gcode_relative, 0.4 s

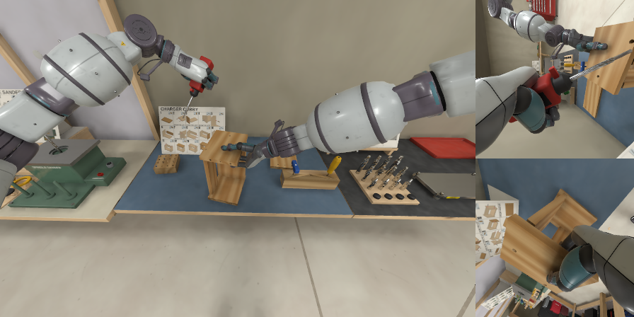R 676 178 1041, 1 100 1, 10 1 -99, 11, tips 23 40 153, 31 72 154, 6 71 154. L 820 270 1244, 74 -22 -64, 29 96 1, 0, tips 13 -57 141, 27 -38 131, 8 -44 97. Base. Head 13 41. Camera 201 19 1442, 73 17 -66, 23 -97 0

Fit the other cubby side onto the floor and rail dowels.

T1 G91 G1 X0.5 Y0.4 Z-3.4 A0.0 B0.0 C0.0 S0.0
T1 M100 (index) -0.3 1.1 0.8
